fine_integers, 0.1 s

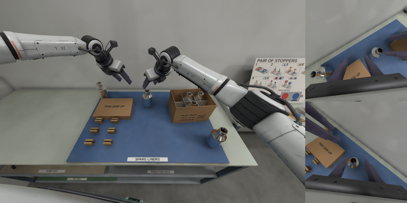R 653 108 968, 42 39 -82, 68 -74 0, 66. L 656 268 978, 44 -17 -88, -29 -96 4, 66. Base. Head 9 45. Camera 150 13 1333, 70 11 -71, 15 -99 0
65337,10813,96772,-26159,-10177,-8165,6593,65588,26753,97768,29178,-4230,7193,6592,0,0,0,1536,7870

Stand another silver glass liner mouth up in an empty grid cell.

65326,12082,95818,-26077,-10272,-8212,6593,66429,32201,97900,29844,-2407,7208,6592,2,0,1,1530,7867
